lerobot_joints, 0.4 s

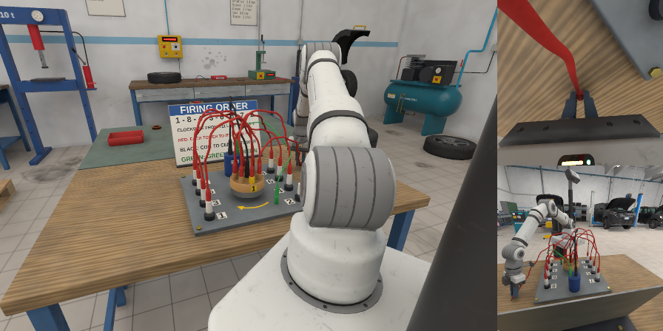R joints 59 62 67 -5 38 -162, 427 -628 23, 6 -21 -98, 95 30 -1, 13. Torso joints 527. Base. Camera -31 344 475, 56 -72 -40, -79 -61 0
{"j1.pos": 58.7, "j2.pos": 62.4, "j3.pos": 67.3, "j4.pos": -5.3, "j5.pos": 38.2, "j6.pos": -162.5, "grip.pos": 11, "t1.pos": 526.7, "forward.pos": 0.0, "left.pos": 0.0, "turn_left.pos": 0.0}

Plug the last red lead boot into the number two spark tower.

{"j1.pos": 59.1, "j2.pos": 59.0, "j3.pos": 69.4, "j4.pos": -3.2, "j5.pos": 40.6, "j6.pos": -162.3, "grip.pos": 0, "t1.pos": 526.7, "forward.pos": -0.1, "left.pos": 0.0, "turn_left.pos": 0.0}
